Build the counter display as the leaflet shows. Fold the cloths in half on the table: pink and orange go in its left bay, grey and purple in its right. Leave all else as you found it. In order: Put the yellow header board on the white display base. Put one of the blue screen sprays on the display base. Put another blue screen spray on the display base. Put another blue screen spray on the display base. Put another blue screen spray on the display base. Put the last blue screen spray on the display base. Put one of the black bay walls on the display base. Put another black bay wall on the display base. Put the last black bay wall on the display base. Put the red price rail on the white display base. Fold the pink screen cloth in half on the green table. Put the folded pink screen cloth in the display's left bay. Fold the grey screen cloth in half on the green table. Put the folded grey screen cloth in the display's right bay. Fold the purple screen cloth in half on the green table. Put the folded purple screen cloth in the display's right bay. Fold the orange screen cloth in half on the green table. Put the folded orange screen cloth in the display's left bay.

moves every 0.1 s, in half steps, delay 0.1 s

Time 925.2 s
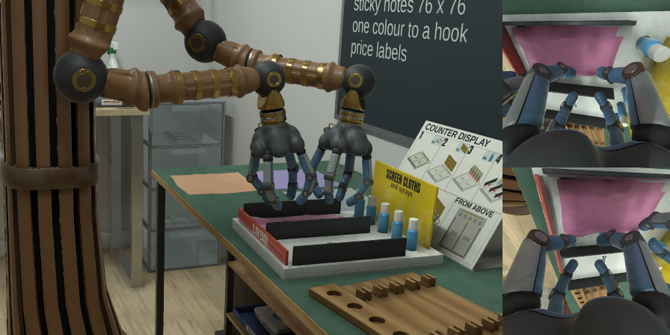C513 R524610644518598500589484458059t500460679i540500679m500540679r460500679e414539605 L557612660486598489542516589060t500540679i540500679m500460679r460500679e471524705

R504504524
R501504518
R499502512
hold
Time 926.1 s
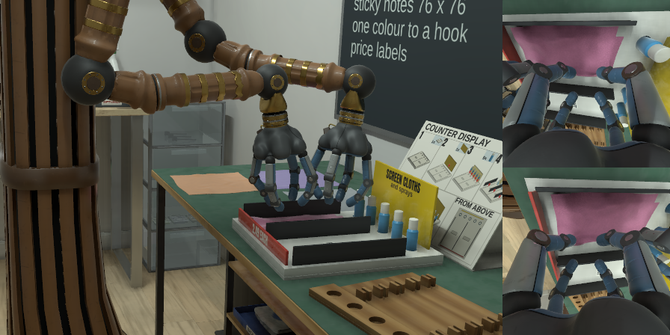C513 R526612649518598500589484457059t500460679i540500679m500540679r460500679e418541607 L556612660485598489542516589060t500540679i540500679m500460679r460500679e471524705

R498518504494500498500 L500516504494500498500
R498524504494500498500 L498524504494500498500
R498528504494500498500 L498526504494500496500
R498528502496500498500 L498528502494500498500
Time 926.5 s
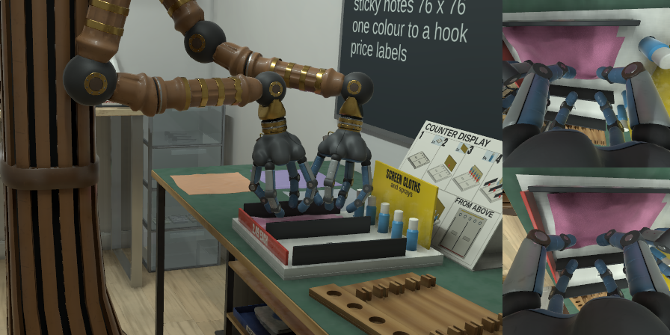C513 R526617649520598496589481458059t500460679i540500679m500540679r460500679e418541607 L557617661487598485543520588060t500540679i540500679m500460679r460500679e470524705

R498528500 L498528500
R498524500 L498524500
R496520500 L498520500
R498514500 L498512500
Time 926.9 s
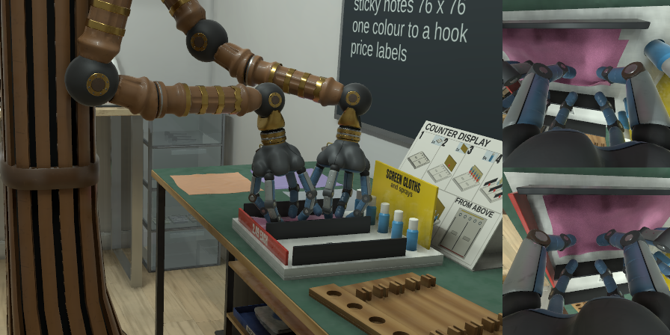C513 R526623649520598495589479458059t500460679i540500679m500540679r460500679e419541607 L557623660487598483543521588060t500540679i540500679m500460679r460500679e472524705

R498510500 L498508502
hold
R496500502
hold
hold
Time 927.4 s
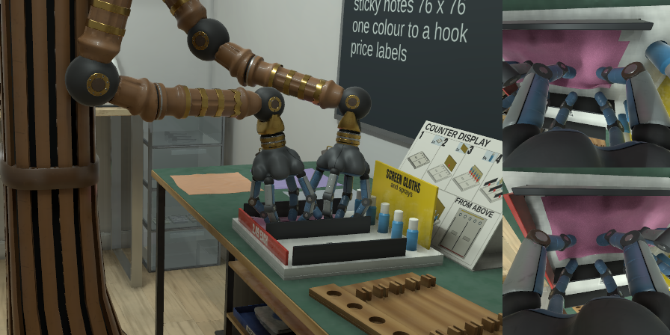C513 R526625649520598495589480458058t500461678i540500679m500540679r460500679e419541607 L557625660487598483543521588059t500539679i540500679m500460679r460500679e472523705

hold
R496500500502500500500t500504501i495500500m500495500r506500500 L498500500502500500500t500495500i495500500m500506500r505500500
R496502498504500500500 L500502500506500500500
R496502498504500502500t500504500i495500500r506500500 L502502500506500502500t500495500i495500500m500506500r506500500
R494502498506500502500t500505500i495500500m500495500r506500500 L502500502506500502500t500496501i495500500m500506500r506500500
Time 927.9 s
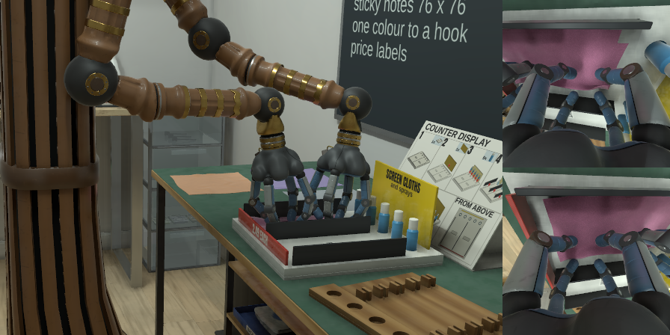C513 R526626649520598496589481458052t500465679i536500679m500537679r464500679e419541607 L557625660487598485543519588051t500535679i536500679m500464679r463500679e474522704

R494502498506500500500t500505500i495500500m500495500r506500500 L502500502506500502500t500496501i495500500m500506500r506500500
R494502498506500500500i495500500m500495500r506500500 L502500500506500502500t500495501i495500500m500506500r506500500
R494502498506500502500t500504500i495500500m500495500r506500499 L502502500t500495500i494500500m500506500r506500500
R494502498504500502500t500504500i495500500m500495500r506500499 L502502500504500500500t500495500i494500500m500506500r506500500
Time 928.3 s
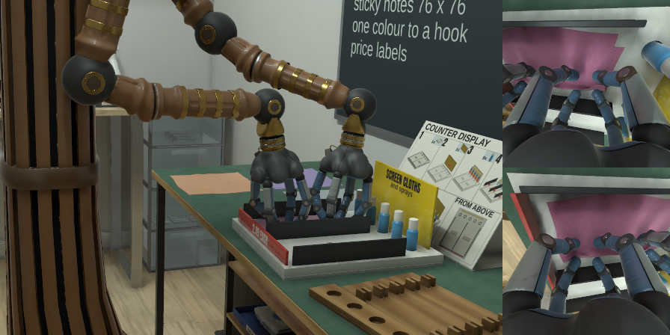C513 R525626649518598501589484457040t500471678i531500679m500531679r471500679e418541606 L558626661485598490542516589038t500529679i531500679m500471679r470500679e478518702

R494500498502500500500t500504501i495500500m500495500r506500500 L500500502t500495500i494500500m500507500r506500500
R494500498t500504501i494500500m500495500r505500500 L502500500t500496500i494500499m500507499r506500499
Rt500504501i494500500m500495500r505500500 L502500502500500500500t500495500i494500499m500507499r506500499
R494502500t500505500i494500500m500495500r506500500 L500500502t500496500i495500499m500507499r506500499
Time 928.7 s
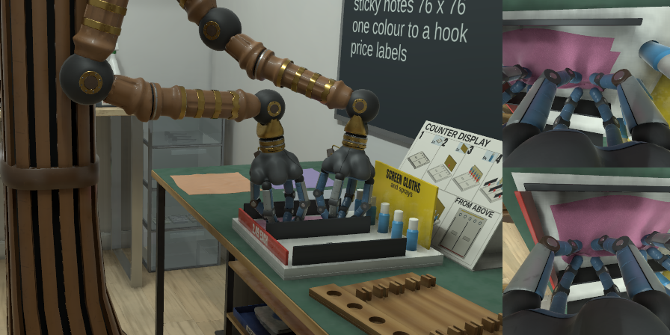C513 R524626648517598503589486457029t500477679i525500679m500526679r477500679e417540606 L559626661485599492542514589023t500521679i524500679m500478680r477500679e480515701

R494502500t500505500i494500500m500495500r505500500 L500500502t500496500i496500500r505500500
R494500498t500505500i494500500m500494500r506499500 L502498502t500496500i496500500m500505500r505500500
R494500498t500504500i494500499m500494499r506499499 L502498502t500496500i496500500m500505500r505501500
R494500500t500505500i493500499m500494499r506499499 L502500502t500496500i496500500m500505500r506501500
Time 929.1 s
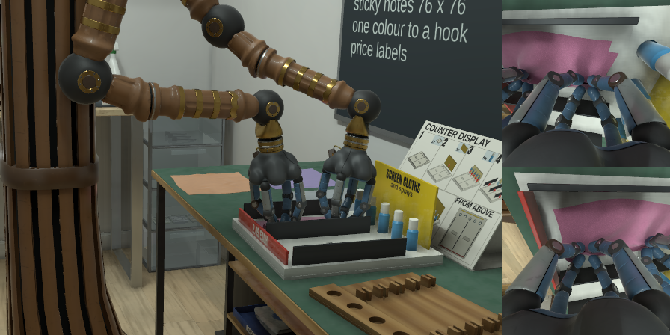C513 R523627648517598503589486457017t500483679i518500680m500520679r483501679e416540606 L560627661485598492542514589011t500516678i519500679m500485679r483499679e482514700

R492500499t500505500i494500499m500494499r506500499 L502500502t500496500i496500500m500506499r506501499
Rt500505500i494500499m500495500r506500500 Lt500496500i495500500m500506499r506502499
Rt500506500i493499499m500495500r507499499 L498500504t500496500i495500500m499507500r507502499
Rt500507499i492499499m500495500r502498499 Lt500495500i494500500m499508501r507502499
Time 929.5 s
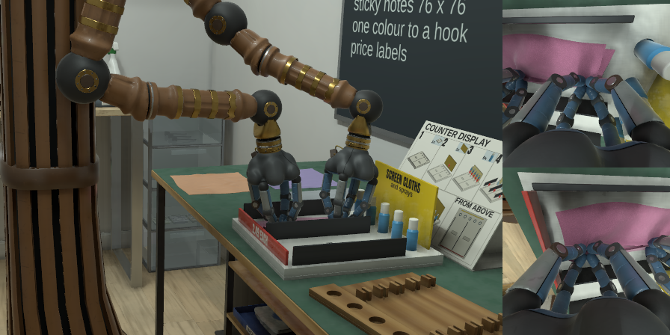C513 R522627647517598503589486457006t500488680i514501680m500514679r487502680e415540606 L561627661485598492542514589003t500512679i515500679m501489680r486498680e484512700

Rt500502498i492499500m500494499 L496500502t500494499i493500499m500509499r509502500
R498502500t500501498i491499500m500492500 L496500502t500493499i491500499m499509497r510502499
Ri491499499m500491500 Lt500494499i489500499r511502498
R498500500i496500497m500490499 L494502502t500497498i488500498r506502497
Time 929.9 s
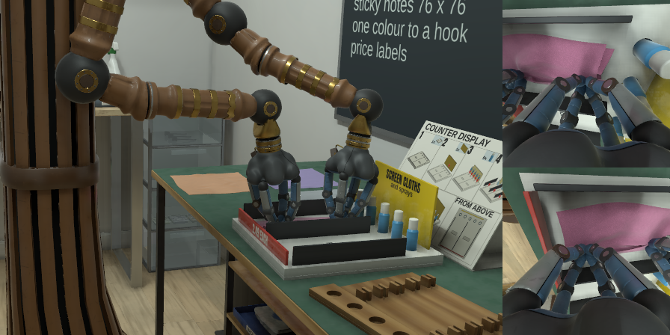C513 R522626647517598503589486457004t500488680i509500682m500511681r486502681e415540606 L562626661485599492542514589000t500510681i513500682m502490684r489498683e484512700

R498496500t500511494i484501491m500485490r514499492 L494498502t500488493i481500490m498520491r518502492
R498492500t500519489i472501482m500475480r525499484 L496492504t500480488i470499481m498532482r530502483
R498484502t500524485i463501475m501467472r533500477 L496484504t500473483i462499472m498541473r540501474
R498476504i463501475m501467475r532499478 L496476504i462499473m498541474
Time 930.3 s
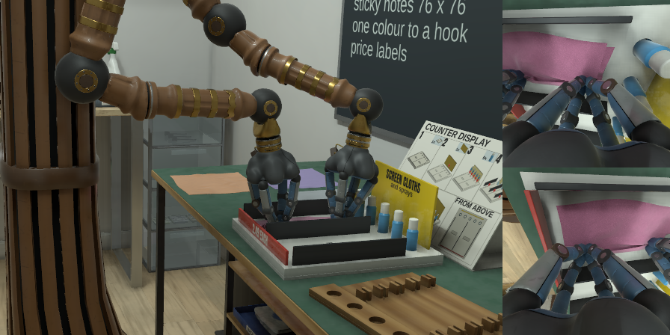C513 R522626647517598503589486457001t500489680i509499683m499509682r487501680e415540606 L562625661485598492542514589000t500509681i511501684m502490684r491499683e483513700

R496472506 L496472504t500475484
R498472506 L494472506
R498476504 L494474506
R498480504 L496480506
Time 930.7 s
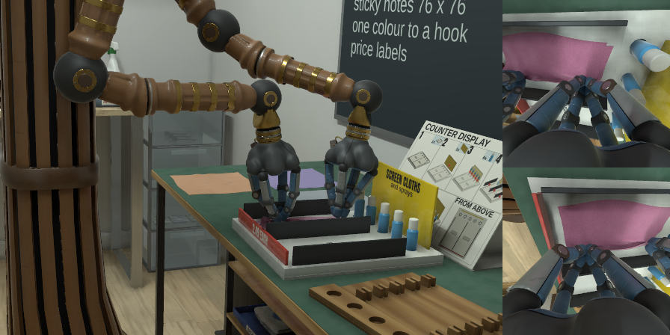C513 R522620648517598503589486457000t500490679i508500682m499509681r488502679e414539606 L561620662485599492542514589000t500508681i511501683m503491683r492498682e479517702

R496488504 L498490504t500497498i495499495m497504496r503502497
L498494502r502502496
Li494499496
Lt500489494i482499490m498517489r516502489
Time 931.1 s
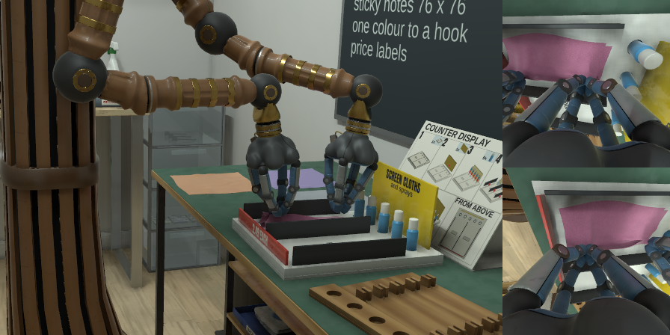C513 R522617648517598503589486457000t500490679i508500682m499509681r488502679e414539606 L561617662485598492542514589001t500509681i513501682m502489683r490498683e477519703

Lt500485491i475500485m498524484r523502485
Lt500486492i476500486m499522486r523502486
Lt500486492i476500486m499522486r523502486
Lt500486491i475500484m499523485r524502485
Lt500486492i476500485r523502486
Li475500485m499524485r524502485
Lt500485491i473501484m499526484r526502484
Lt500486491i476501485m499523485r523502485
Lt500486492m499523486r523502486
Li475501485m499524485r524502485
Lt500485491i474501484m499525484r525502484
Lt500487492i477500486m499522486r522502486
hold
Lt500486492i476501485m499523486r523502486
Lt500486491i475501484m499524485r524502485
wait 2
Lt500484490i472501482m499527482r527502482
Lt500483489i471501481m499528481r528502481
Lt500483490
hold
Lr528502482
Lt500485491i474500483m499525484r525502484
Lt500486491i475500484m499524485r524502485
hold
Lt500485491i474501484m499525484r525502484
Lt500483490i472501482m499527482r527502482
hold
Lt500485491i473500483m499525484r525502484
Lt500486492i475501485m499523486r523502486
hold
Li476501485
Lt500487493i477501487m499522487r522502487
Lt500488493i478501487m499521487r521502487
Lt500489494i480501488m499519489r519502489
Lt500490494i481501489m499518490r518502490
Lm499518489
Lr518502489
Lt500489493i479501487m499520488r520502488
Lt500488493i478501487m499521487r521502487
Lt500486492i476501485m499523486r523502486
Lt500485491i474501484m499525484r525502484
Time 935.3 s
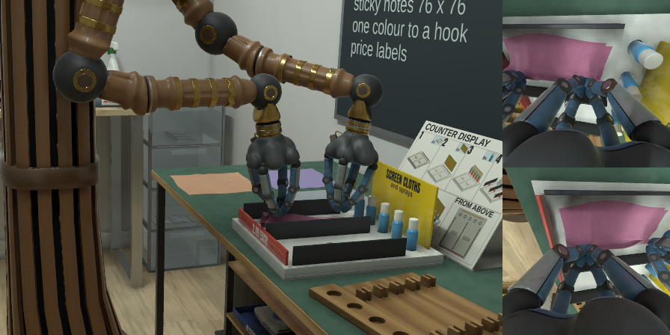C513 R522618648517598503589486457000t500490679i508500682m499509681r488502679e414539606 L561617662485598492542514589000t500507679i511499682m501490681r490498681e477519703

Lt500486491i475501484m499524485r524502485
Lt500487492i476501485m499523486r523502486
Lt500486492i475501485m499524485r524502485
Lt500484491i473501483m499526483r526502483
Lt500485491i474501484m499525484r525502484
Lt500488493i477501487m499522487r522502487
Lt500489493i479501487m499520488r520503488
Lt500488493i478501487m499521488r521502488
Li477501486m499522487r522502487
Lt500486492i475501485m499524485r524502485
Li476500485m499523486r523502486
Lt500487492i476500486m499522486
Li477501487m499521487r522502487
Li477501486m499522486
Lt500486492i475501485m499523486r523502486
Li475500484m499524485r524502485
Li475500485
Lt500487493i477500486m499521487r522502487
Lt500488493i478501487r521502488
Lt500489494i480501488m499519489r519502489
Lt500490494i481501489m499518490r518502490
Lr518502489
hold
Lt500489493i479500487m499520488r520502488
Lt500488493i478500487m499521487r521502487
Lt500486492i476500485m499523486r523502486
Lt500485491i474500484m499524484r525502484
Lt500486492i475500485m499523486r524502486
Lt500487492i476501485m499522486r523502486
hold
hold
Lt500486492i475500485m499523486
Lm499524485r524502485
Lm499523486
Lt500487493i477500486m499522487r522502487
Lt500488493i478500487m499521487r521502487
Lt500489494i480501488m499519489r519502489
Lt500490494i481501489m499518489r518502489
hold
hold
Lt500488493i478500487m499520488r520502488
Lt500487492i477500486m499522487r522502487
hold
Li476501486
Lt500487492i476501485m499523486r523502486
Lt500486492i475501485r524502486
Lm499524485r524502485
Lm499523486
Lt500488493i477500486m499521487r522502487
Li478500487r521502488
hold
Lr521502487
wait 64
R498496502 L498494502
R498492504 L496490500500500502500t500496495i487501490m499512491r512502491
R498488504 L496490500t500512500i510501499m499493497r493502497
R498486506 L496490500t500523500i520500497m499478499r478502499
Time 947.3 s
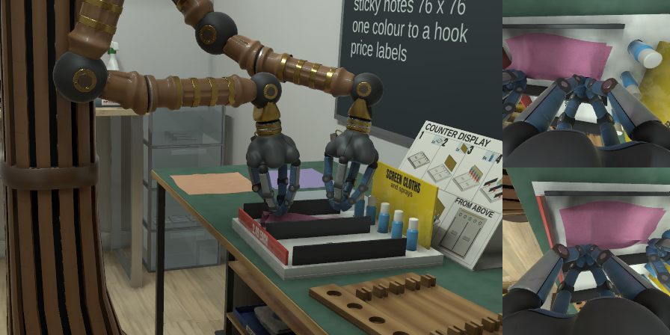C513 R522617649517598503589486457000t500490679i508500682m499509681r488502680e414539606 L561616662484598492542514589000t500508679i512500681m501490680r489498680e478518703

R497482508 L496488502t500524501i521500499m499476501r476501501
R497478508 L496488502t500517500m499481501r482501501
R497476508 L496488502498500502500
R499472510 L496490500i503500500r498500499
